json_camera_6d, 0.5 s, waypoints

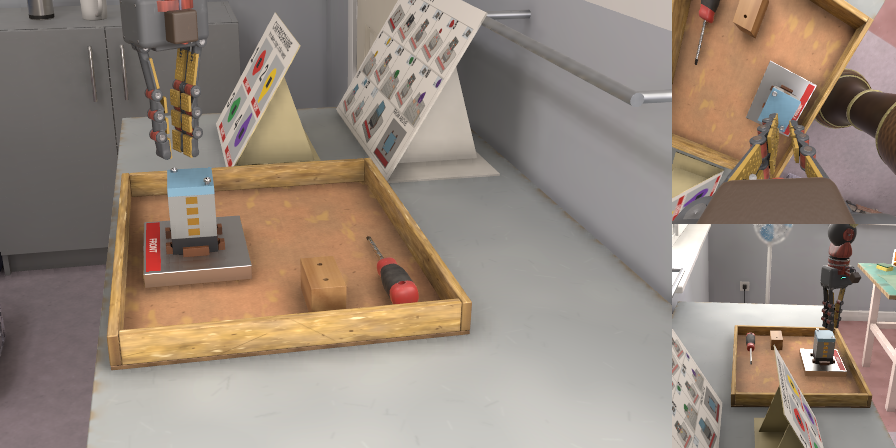R -200 -103 1077, 0 92 39, -77 25 -59, 18. Base. Camera 494, 0 -92 -40
{"arm": {"position": [-0.200, -0.103, 1.077], "rotation": [0.642, 0.303, -0.704, -0.767, 0.250, -0.591], "gripper": 0.018}, "base": [0.000, 0.000, 0.000]}

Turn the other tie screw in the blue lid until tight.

{"arm": {"position": [-0.191, -0.100, 1.071], "rotation": [0.974, -0.080, 0.210, 0.224, 0.386, -0.895], "gripper": 0.018}, "base": [0.000, 0.000, 0.000]}
